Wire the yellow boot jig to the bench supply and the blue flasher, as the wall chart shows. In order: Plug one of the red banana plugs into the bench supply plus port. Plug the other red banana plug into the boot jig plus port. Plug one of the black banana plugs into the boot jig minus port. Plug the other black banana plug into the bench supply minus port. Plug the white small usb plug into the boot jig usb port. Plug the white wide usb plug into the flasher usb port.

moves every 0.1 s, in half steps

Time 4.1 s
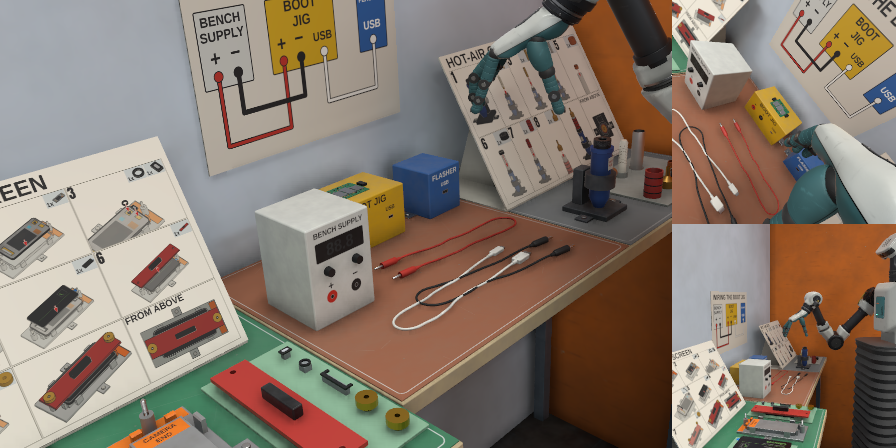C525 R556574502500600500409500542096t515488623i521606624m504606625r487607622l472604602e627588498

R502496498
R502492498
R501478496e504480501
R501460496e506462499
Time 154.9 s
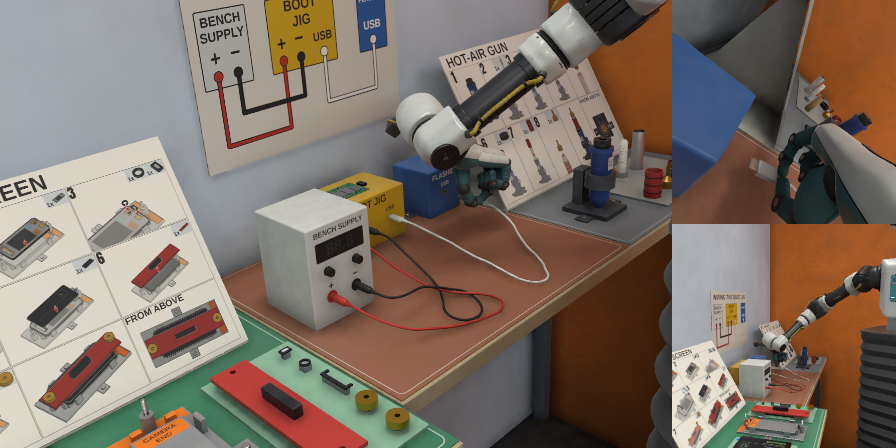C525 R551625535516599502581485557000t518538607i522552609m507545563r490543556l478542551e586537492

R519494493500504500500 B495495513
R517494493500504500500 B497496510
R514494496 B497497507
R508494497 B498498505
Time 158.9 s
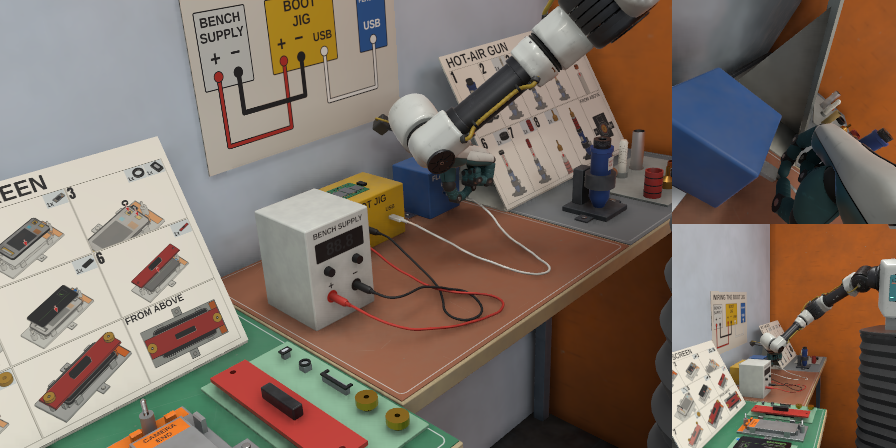C525 R544625542512599511575484565000t517538607i521552609m507545563r490543556l478542551e584539493

R494492501t503517489i502484488m500500501l500500501
R492492503t504519488i504483487
R491492505t504521485i505481484
R487492508i505480484m500500499l501500500
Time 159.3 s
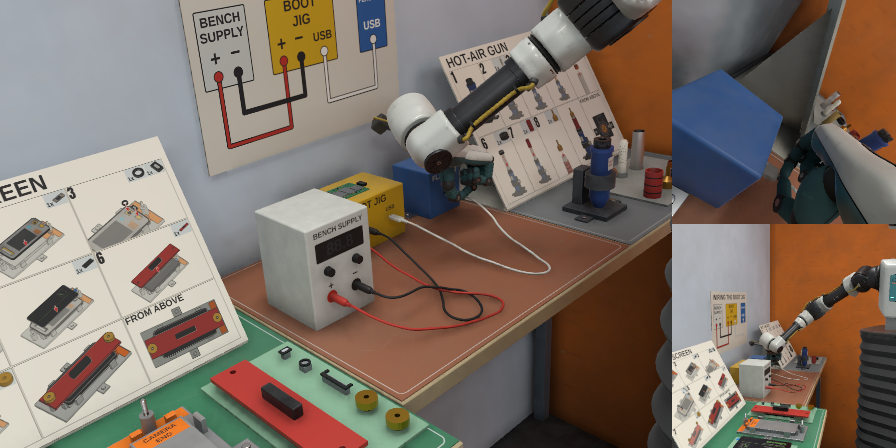C525 R544625542512599510575484564000t516539607i519553609m507545564r490543556l478542552e583540492

R485492508
R485492510t505521485r500500499
R485494508l500500499
hold
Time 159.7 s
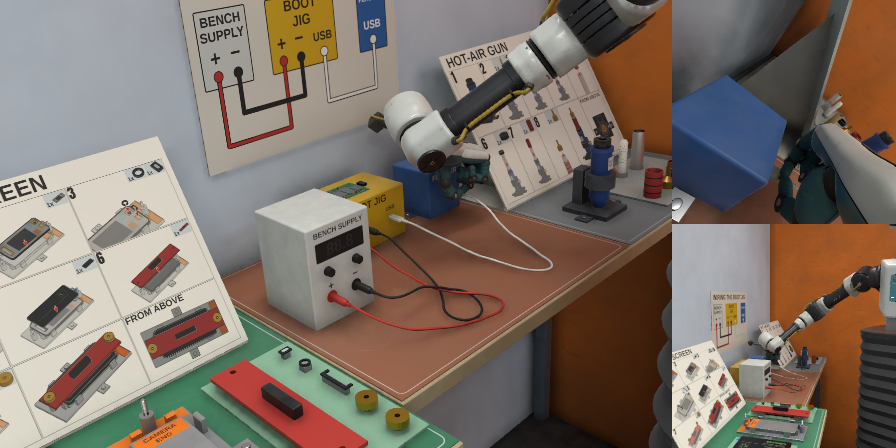C525 R542625543512599510575484564000t515540607i519553609m507545563r490543556l478542551e582542491

hold
R492492503
hold
hold
R498494498
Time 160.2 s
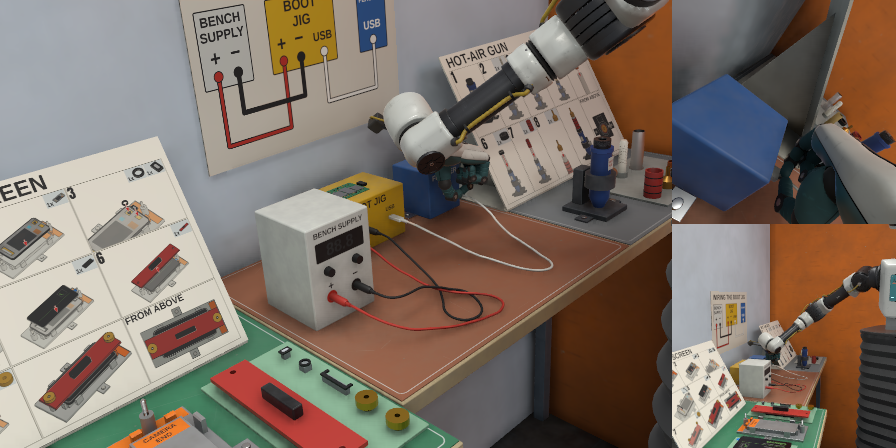C525 R542625543512599511575484564000t515540607i519553609m507545563r490543556l478542551e582542491

R501494496
R503494495
R503494495
hold
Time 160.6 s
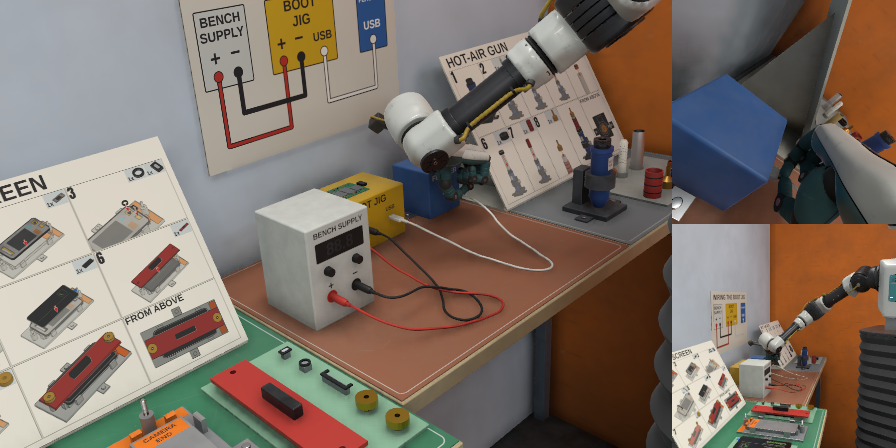C525 R543625543512599511574484565000t516539607i519553609m507545562r490543556l478542551e583540492

Rt504518488i504482486
Rt503514492i503486490m500501499
Rt503510494i502489492
Rt503511494i502488492
Rt502508495i501492493m500499502r500500501l500500501
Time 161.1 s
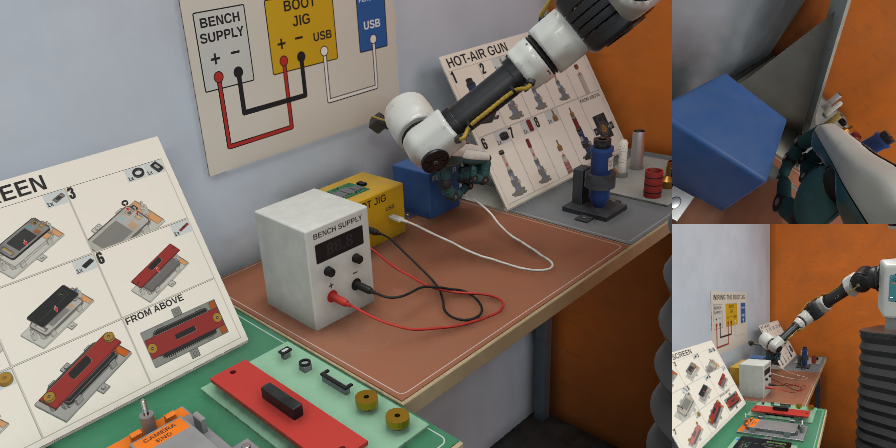C525 R543625543512599511575484565000t517539607i520553609m507546562r490543556l478542551e583540492

Rt501499498i499502497m500499506r500498504l501499503
Rt501490500i498512498m500498510r500497508l500499505
Rt500487500i498515499m500499506r500498505l501498505
Rt500488501
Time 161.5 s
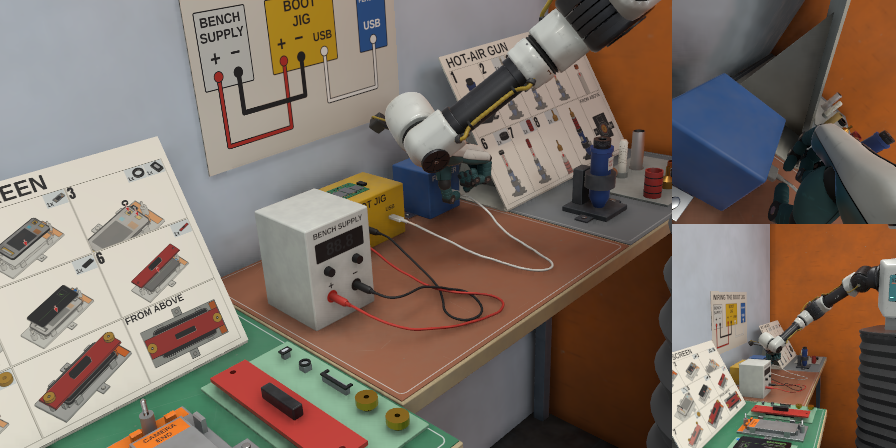C525 R543625543512599511575484565010t517529606i518565607m507543570r490540562l478540556e583540492

R500496498t500494500m499500504r500500502l500500502
Rt500499500i500501500l500500502
Rr500500502
Rm500500501r500500502
R500494498r500500502l501500501
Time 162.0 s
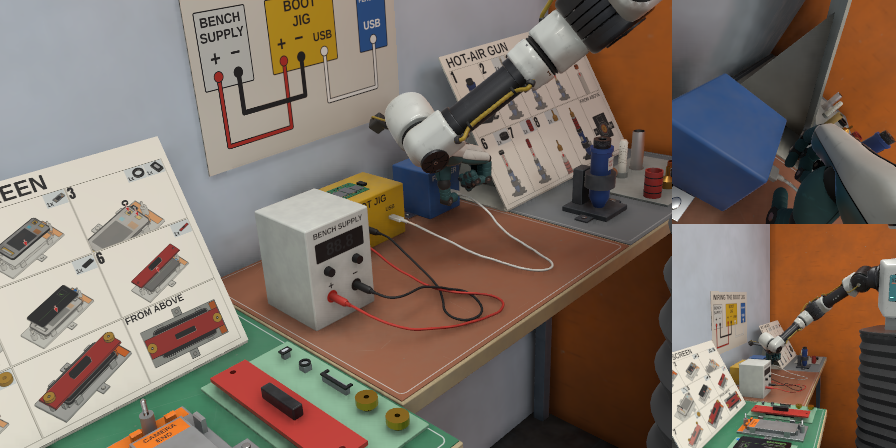C525 R543625543512599511574484565014t517526606i517568608m506543574r490540565l478540558e583540492

hold
Rl501500501
R501496496
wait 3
R499494496
R493494495500498500500 B500500498
R485494492 B500500494
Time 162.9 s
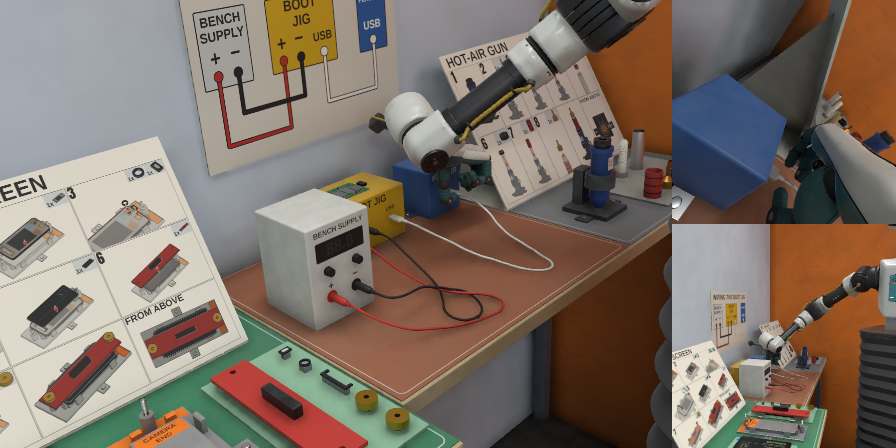C525 R543625543512599511574484565014t517527606i517568608m506543574r490540566l479540559e583540492

R478496489500496500500 B500500490
R472496486500494500500 B501501487
R463494483502492500500 B501501485
R457494480502492500500 B501500483
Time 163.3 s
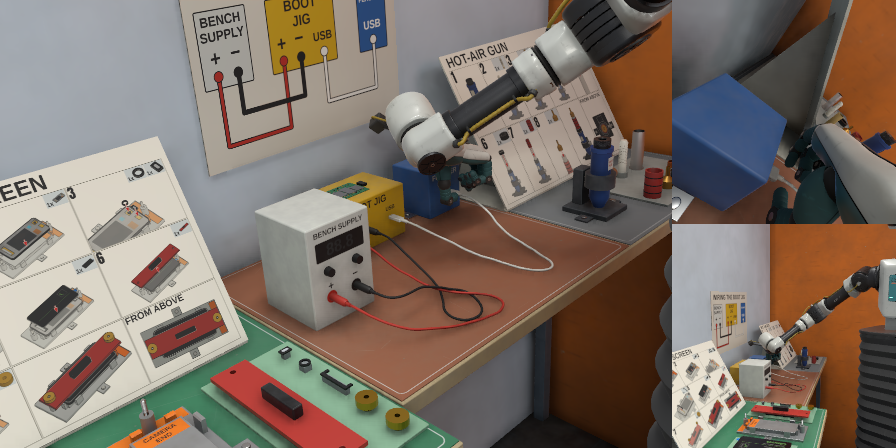C525 R543625543512599511574484565014t517527606i517568608m506543574r490540566l479540559e585545489

R452496479500492502500 B501500480
R450498479500492502500 B501501479
R450496479500492500500 B500501478
R450494477502490500500 B500501478
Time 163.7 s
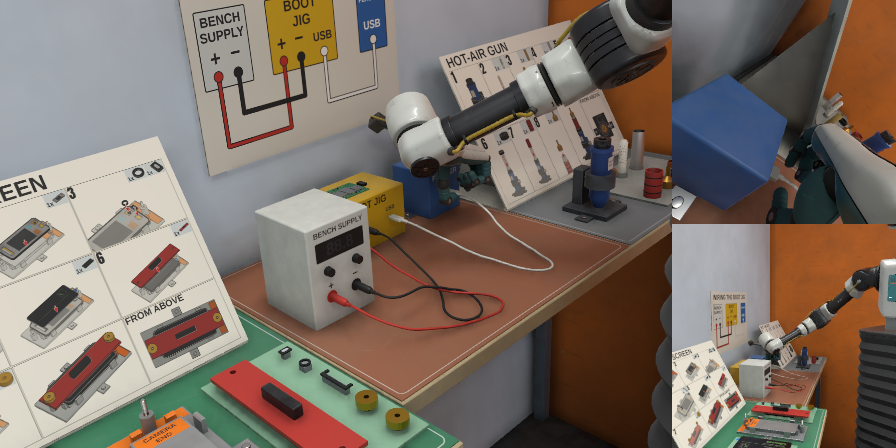C525 R543625543512599511575484565014t517527606i517568608m506543574r490540566l479540559e586552485

R452496479500490500500 B501501479
R454498478500492500500 B501501480
R457496482500492500500 B501501482
R463496485502494500500 B501500485
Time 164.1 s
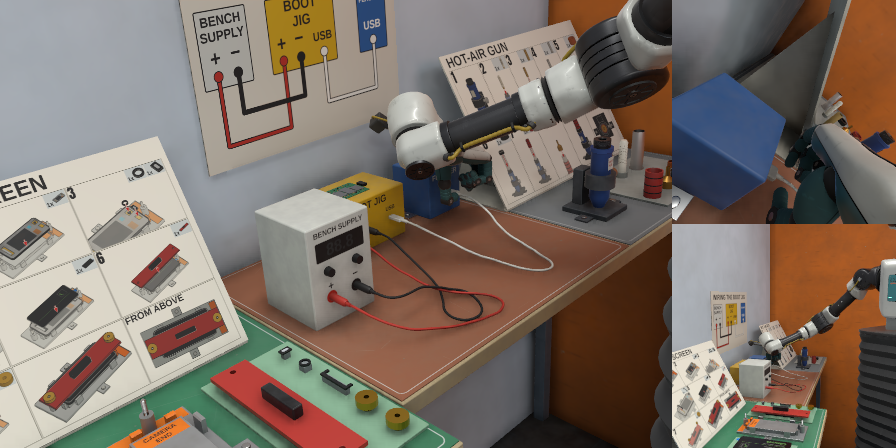C525 R543625543512599510574484565014t517527606i517568608m506543574r490540566l479540559e585557480

R472496486502494500500 B501500488
R480498489 B500500491
R489496494 B500500494
R495494497
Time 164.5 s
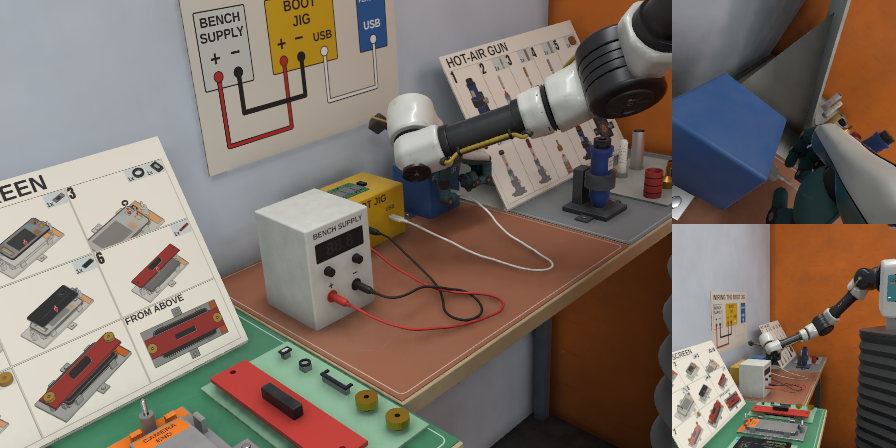C525 R543625543512599511575483565014t517527606i517568608m506543574r490540566l479540559e584559478

R500496498
hold
hold
R501494496
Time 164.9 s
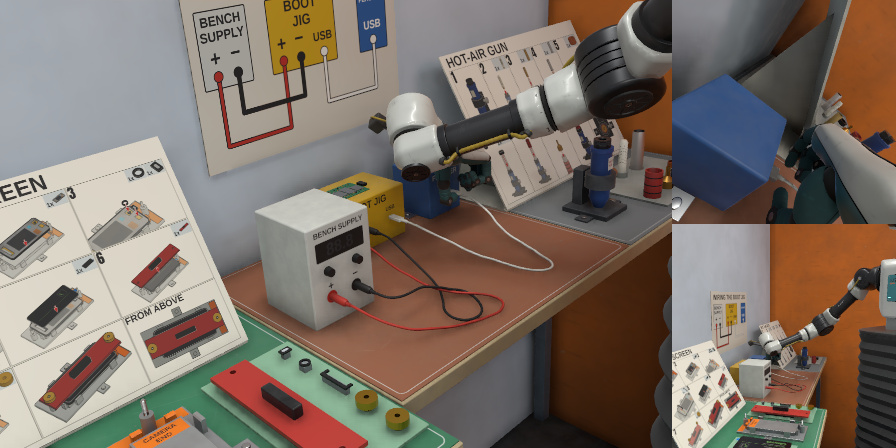C525 R543625543512599511575483565014t517527606i517568608m506543574r490540566l479540559e584560478

R509484491
R516470484
R523454474
R528446468
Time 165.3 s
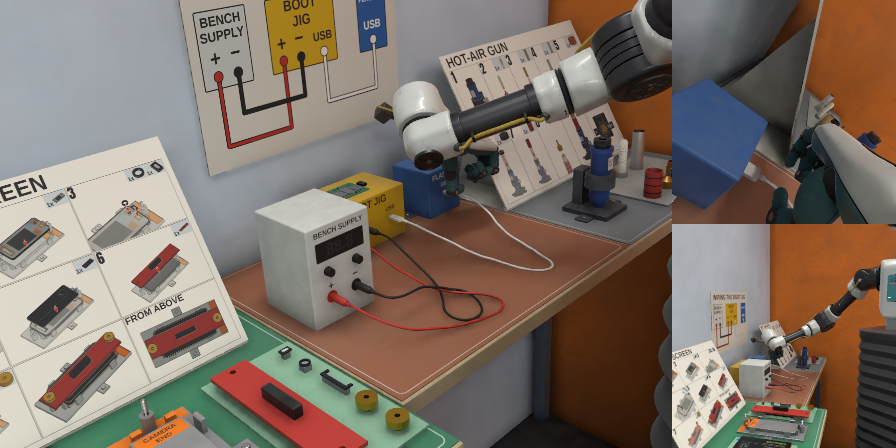C525 R546619540512599512575483565014t517527606i517568608m506543574r490540566l479540559e591556482

R529444465498500500500
R529448465
R526458468
R520468473
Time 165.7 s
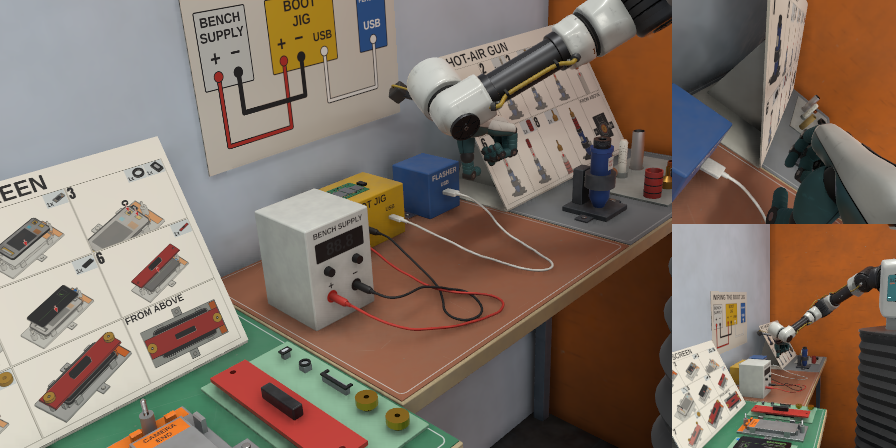C525 R552610533512599511574484565014t517527606i517568608m506543574r490540566l479540559e600537495

R512480482
hold
hold
hold
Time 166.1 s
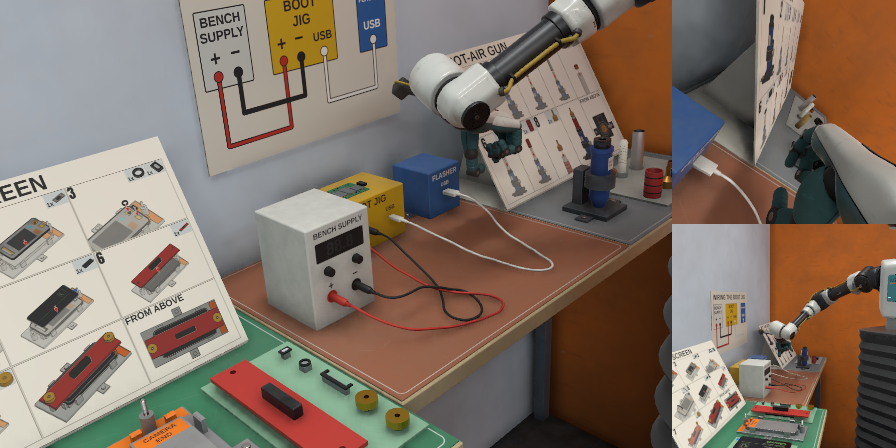C525 R552609532512599511575484565014t517527606i517568608m506543574r490540566l479540559e599528499

hold
hold
hold
hold
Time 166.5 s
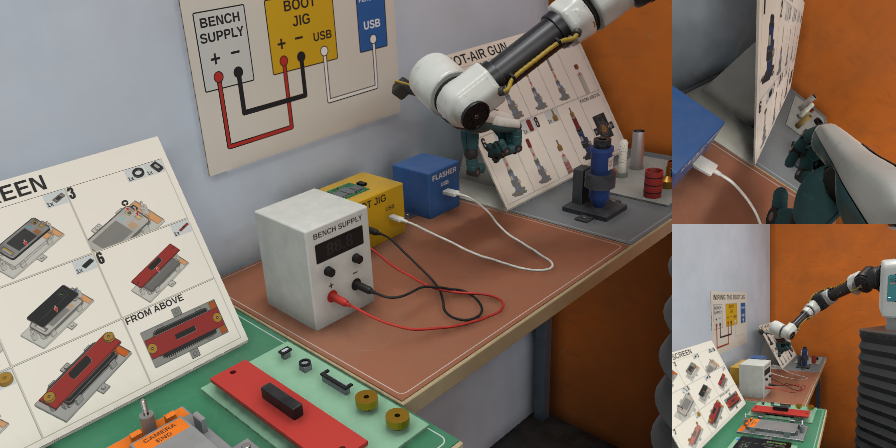C525 R553609532512599511575484565014t517527606i517568608m506543574r490540566l479540559e599528499

hold
hold
hold
hold
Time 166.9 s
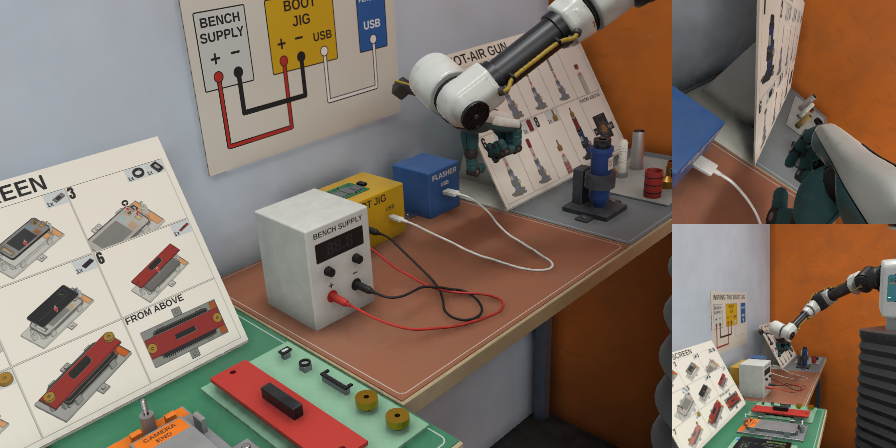C525 R552609532512599511575484565014t517527606i517568608m506543574r490540566l479540559e599528499

done
